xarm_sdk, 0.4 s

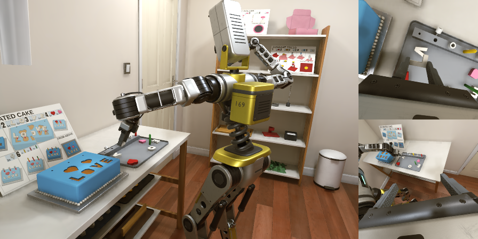R 303 -279 486, 40 67 -62, 83 -55 -5, 110. L 411 369 97, 32 21 -92, 56 -83 0, 43. Base. Camera -621 931 527, 71 -65 -26, -67 -74 4
right.set_servo_cartesian([303.1, -279.1, 486.0, -175.4, -51.3, 53.2])
right.set_gripper_position(850)
left.set_servo_cartesian([411.4, 368.6, 97.5, 179.8, -22.8, 34.0])
left.set_gripper_position(332)
base.move(0.0, 0.0, 0.0)

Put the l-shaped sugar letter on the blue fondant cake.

right.set_servo_cartesian([302.9, -279.1, 486.1, -175.5, -51.3, 53.2])
left.set_servo_cartesian([358.1, 444.7, 118.8, 179.9, -22.5, 10.6])
left.set_gripper_position(255)
